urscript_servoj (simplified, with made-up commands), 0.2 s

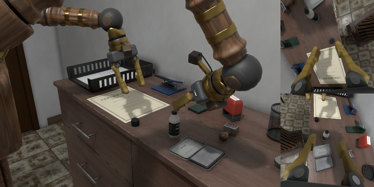R joints 127 28 -31 93 68 -70 29, 465 -405 150, 39 69 -61, 87 -50 0, 64. L joints 90 -13 85 56 96 68 -43, 495 -189 143, 5 -31 -95, -94 32 -15, 46. Torso joints 410. Camera -115 -683 442, 73 56 -38, 59 -80 -3
right: servoj([2.2200, 0.4953, -0.5393, 1.6153, 1.1884, -1.2226, 0.5061])
right: rq_move(92)
left: servoj([1.5632, -0.2198, 1.4785, 0.9723, 1.6747, 1.1794, -0.7452])
left: rq_move(138)
set_torso([0.410])

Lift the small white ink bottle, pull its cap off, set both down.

halt
